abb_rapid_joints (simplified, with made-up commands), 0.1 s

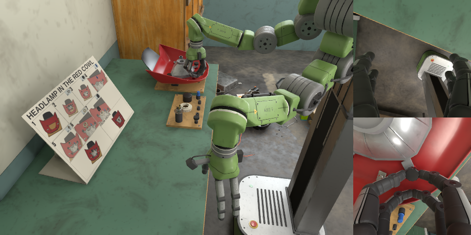R joints 6 -10 60 55 131 133 -83, 509 -241 56, 0 0 -100, -88 -48 0, 17, tips 19 -15 145, 18 17 146, -18 4 140, -18 -4 140. L joints 48 -17 80 47 56 -143 119, 363 506 125, 0 0 -100, 36 -93 0, 126, tips 18 74 147, 18 -74 147, -18 -74 147, -18 74 147. Torso joints 786. Base. Camera 386 979 730, 14 -78 -61, -99 -17 -2
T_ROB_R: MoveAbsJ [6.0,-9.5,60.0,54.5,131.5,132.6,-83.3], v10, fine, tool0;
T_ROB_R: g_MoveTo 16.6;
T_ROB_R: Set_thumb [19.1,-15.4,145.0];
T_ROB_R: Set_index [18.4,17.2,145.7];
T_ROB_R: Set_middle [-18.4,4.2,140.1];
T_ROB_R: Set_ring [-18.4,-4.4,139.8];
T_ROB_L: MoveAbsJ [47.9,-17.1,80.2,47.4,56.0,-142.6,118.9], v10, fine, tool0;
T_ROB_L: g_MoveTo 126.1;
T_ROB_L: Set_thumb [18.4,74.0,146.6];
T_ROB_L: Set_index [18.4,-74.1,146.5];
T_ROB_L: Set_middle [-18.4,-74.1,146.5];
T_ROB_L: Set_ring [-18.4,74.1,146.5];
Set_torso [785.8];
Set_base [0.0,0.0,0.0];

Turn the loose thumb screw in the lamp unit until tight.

T_ROB_R: MoveAbsJ [5.6,-7.6,56.5,57.4,130.3,134.0,-63.9], v150, fine, tool0;
T_ROB_R: g_MoveTo 1.8;
T_ROB_R: Set_thumb [18.8,27.2,113.8];
T_ROB_R: Set_index [18.4,-38.7,93.4];
T_ROB_R: Set_middle [-18.4,-38.4,100.2];
T_ROB_R: Set_ring [-18.4,37.2,100.3];
T_ROB_L: MoveAbsJ [48.0,-17.2,80.2,47.5,56.1,-142.6,118.8], v10, fine, tool0;
